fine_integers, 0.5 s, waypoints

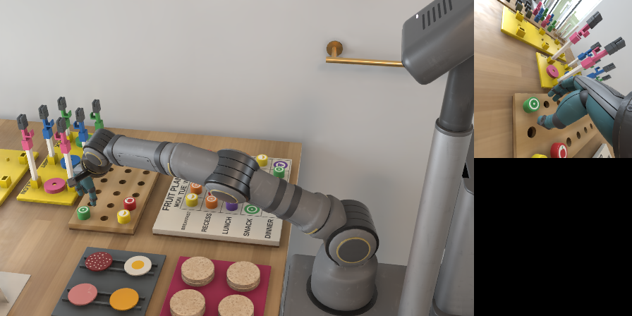R 668 -142 78, 0 0 -100, 72 -70 0, 41, tips 12 12 105, 20 66 106, 5 66 105. Base. Camera 119 970 984, 14 -82 -56, -99 -16 -1
66816,-14207,7835,28927,12225,-75,4140,1247,1211,10457,2025,6612,10569,526,6611,10501,0,0,0

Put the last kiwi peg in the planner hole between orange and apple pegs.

68067,-13190,6435,29076,12037,-22,4125,1258,1168,10457,2022,6618,10567,520,6573,10496,1,9,-1
